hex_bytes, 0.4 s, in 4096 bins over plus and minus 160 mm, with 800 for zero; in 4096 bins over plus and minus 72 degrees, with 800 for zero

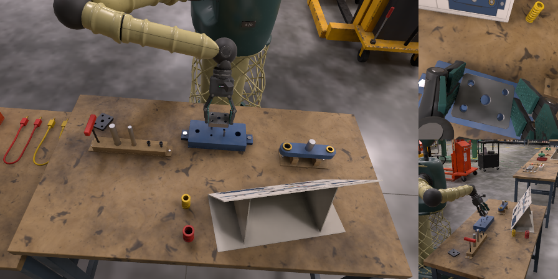R 78 757 681, -1 83 -55, -100 1 3, 74. Camera 1744, 4 79 61, 100 -6 0

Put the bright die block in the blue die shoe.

7DF7D380E7F87FA80F6E0
